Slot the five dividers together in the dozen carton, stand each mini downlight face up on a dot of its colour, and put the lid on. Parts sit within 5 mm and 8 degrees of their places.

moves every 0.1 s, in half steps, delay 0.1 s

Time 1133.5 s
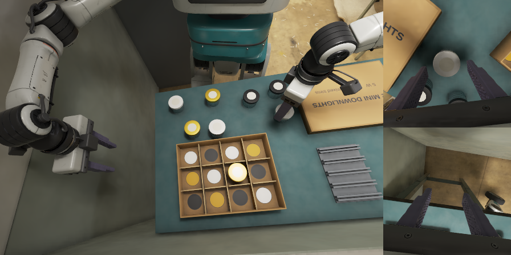C566 R416625279500600500491500600063e398566351 L555641320500600500436500423080e626551327

L504484496
L510466490e512486518
L518446484e523482530
L524430480
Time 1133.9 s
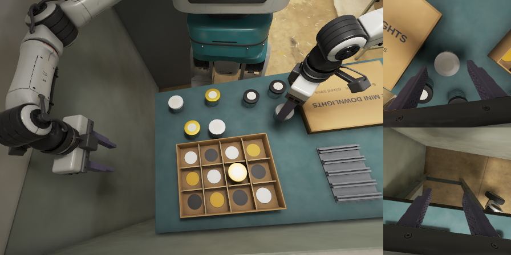C566 R416625279500600500491500600063e398566351 L556636318500600500436500423080e628550329

L530414475
L532406473
L530412477
L526426480
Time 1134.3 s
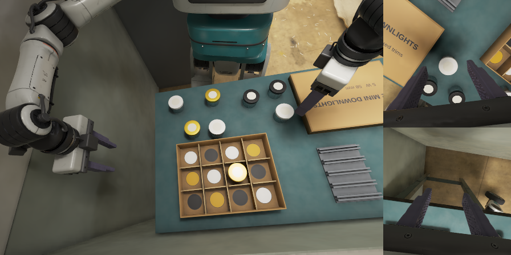C566 R416625279500600500491500600063e398566351 L563617313499600500436499423080e634548337

L518444484e502482512
L512464490e500488506
L506482496e500494502
hold
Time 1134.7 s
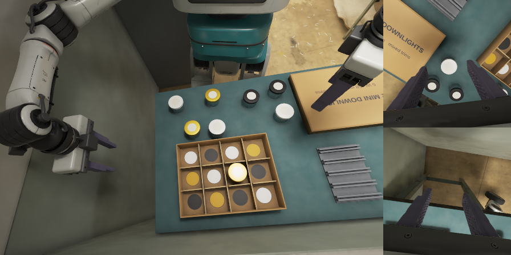C566 R416625279500600500491500600063e398566351 L566606310500600500436500423080e635546341

hold
hold
hold
L494516504
L486532510
